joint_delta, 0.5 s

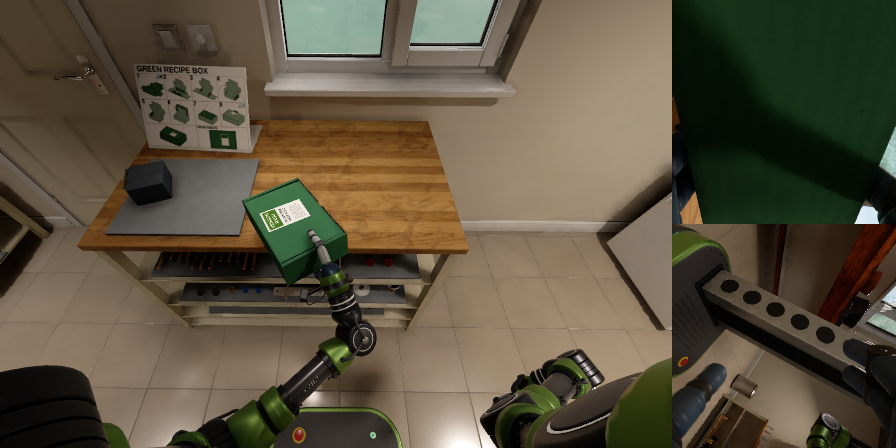R joints 64 11 57 7 -110 144, 148 -429 660, -69 68 -26, -51 -19 84, 92, tips 0 -55 145, 12 54 147, -12 54 147. L joints -49 -4 95 -127 -78 -82, 516 56 944, 89 44 -7, 6 2 100, 75, tips 0 43 146, 12 -49 146, -12 -49 146. Torso joints 559. Base. Head 0 52. Camera 108 -2 1558, 62 0 -79, 0 -100 0

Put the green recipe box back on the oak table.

R500500500500500500501t500500500i500500500m500500500 L498514430403589678485t500471494i500528497m500527498
